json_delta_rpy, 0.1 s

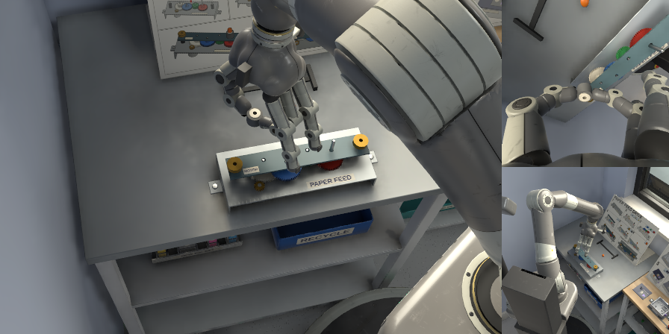R 528 4 115, -5 18 -98, -99 -10 3, 21, tips 0 -25 158, 30 101 173, 0 20 160, -30 102 173. Base. Camera 144 446 1004, 32 -37 -87, -71 -70 4

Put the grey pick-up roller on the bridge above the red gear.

{"arm": {"position": {"x": -20.0, "y": -13.1, "z": 0.5}, "rotation": {"roll": 0.1, "pitch": -0.1, "yaw": 2.1}, "grip": 0.04}}
